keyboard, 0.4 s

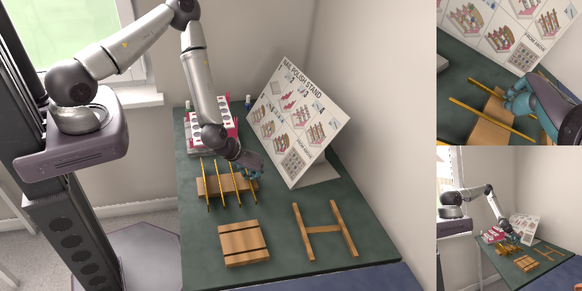R 84 750 683, 0 100 0, 99 0 15, 1, tips 15 37 125, 24 52 126, 6 54 125, -10 41 61, -21 40 55. Base. Camera 1544, -2 67 75, 100 3 0

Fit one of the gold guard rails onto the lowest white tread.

> a4 r39 x1
